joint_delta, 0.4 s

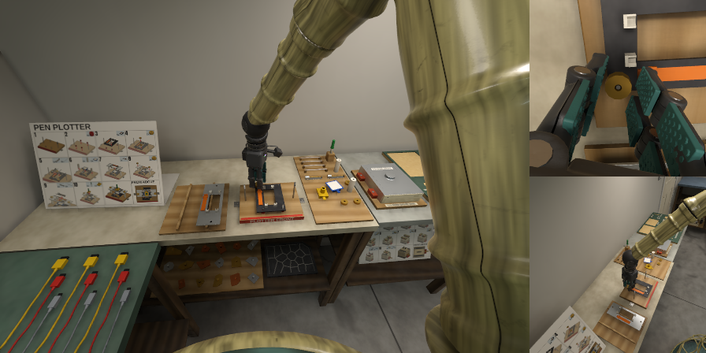R joints 143 -5 20 103 -13 -41 137, 716 -7 61, 0 0 -100, -95 31 0, 30. Torso joints 530. Base. Head -3 39. Camera 136 -4 550, 78 -4 -63, -5 -100 0

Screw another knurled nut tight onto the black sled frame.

R521581544513400448300500 B500500500
